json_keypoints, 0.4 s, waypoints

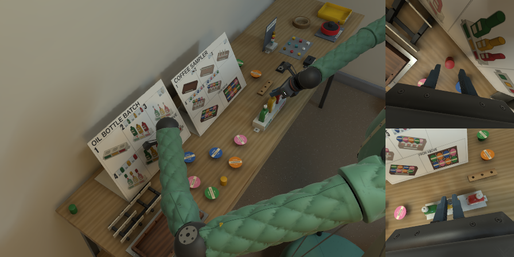R 564 -315 140, 64 -9 -76, -14 -99 0, 13. L 792 199 72, 0 0 -100, 47 -88 0, 44. Base. Camera 280 895 1270, 33 -57 -75, -87 -50 -1
{"right": {"points": [487.9, -305.0, 231.7, 566.7, -299.1, 140.0, 562.2, -331.6, 139.9]}, "left": {"points": [791.9, 198.5, 192.2, 806.9, 170.5, 72.2, 776.8, 226.8, 72.2]}, "base": [0.0, 0.0, 0.000]}

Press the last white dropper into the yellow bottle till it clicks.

{"right": {"points": [487.9, -305.2, 222.2, 565.8, -305.1, 130.4, 563.2, -324.9, 130.3]}, "left": {"points": [792.4, 199.5, 158.4, 807.3, 171.3, 38.4, 777.3, 227.6, 38.4]}, "base": [0.1, -0.6, 0.000]}
